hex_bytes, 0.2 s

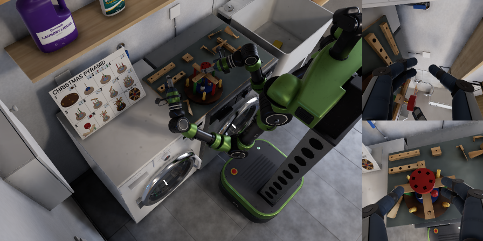R 161 1125 986, -46 74 50, 78 6 62, 68, tips 0 -43 145, 12 42 146, -12 42 146. L -46 1115 884, -22 17 96, -4 -99 17, 21, tips 0 20 145, 12 -18 147, -12 -18 146. Base. Camera 2198, 1 86 51, 100 -1 0

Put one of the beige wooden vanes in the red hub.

9008117968038A17CE741800800800800800800800800800800800800800800800D51800800800800800800800800800800800800
